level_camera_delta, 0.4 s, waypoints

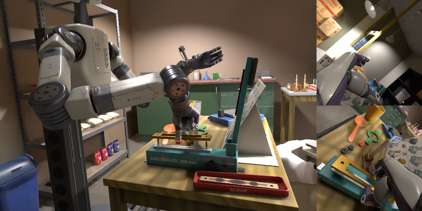R 66 227 703, 0 100 0, 37 0 93, 20, tips 17 22 107, 17 69 108, 7 45 63, -10 43 56, -22 42 51. L 221 -63 1012, -7 -12 -99, -97 22 4, 96, tips 15 12 123, 21 -106 124, 4 -106 125, -13 -107 122, -28 -104 102. Base. Camera 317, -1 16 99, 100 6 0

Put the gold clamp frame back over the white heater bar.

R499505501501499502485t499510496i502489495m500500500r500500500l500500500 L500500500 B500500500
